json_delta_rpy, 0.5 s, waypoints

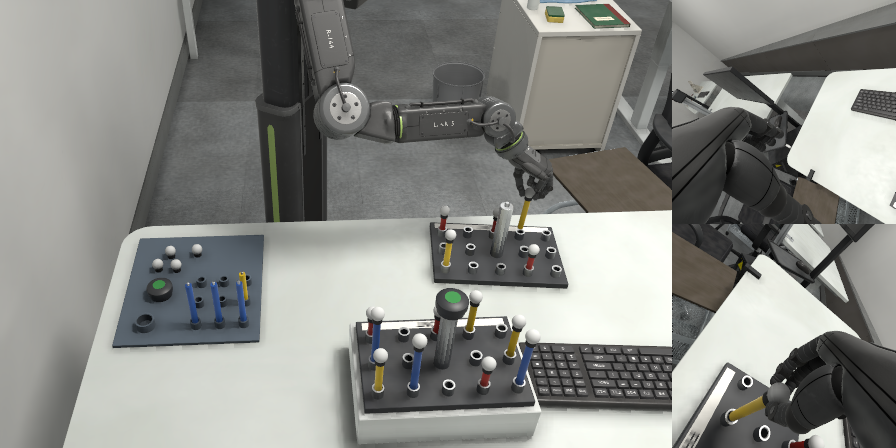R 541 -151 131, 3 0 -100, 96 27 3, 13, tips 12 26 104, 20 51 105, 4 51 105, -9 36 47, -18 35 42. L 565 -67 613, 0 0 -100, -100 0 0, 81, tips 13 10 103, 18 -89 104, 3 -90 105, -11 -90 102, -24 -88 86. Base. Camera 677 -1301 957, -35 68 -64, 89 46 1

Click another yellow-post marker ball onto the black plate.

{"right": {"position": {"x": 2.4, "y": -0.2, "z": -15.7}, "rotation": {"roll": 0.0, "pitch": -0.2, "yaw": -0.1}, "grip": 0.01, "thumb": {"thumb_x": 1.2, "thumb_y": 12.4, "thumb_z": -3.6}, "index": {"index_x": -1.4, "index_y": -5.8, "index_z": -2.1}, "middle": {"middle_x": 0.9, "middle_y": -5.3, "middle_z": -2.6}, "ring": {"ring_x": -0.1, "ring_y": 0.2, "ring_z": -0.1}, "little": {"little_x": 0.6, "little_y": -0.9, "little_z": 0.9}}, "left": {"position": {"x": -0.5, "y": 0.0, "z": 0.1}, "rotation": {"roll": -0.1, "pitch": 0.0, "yaw": 0.0}}}
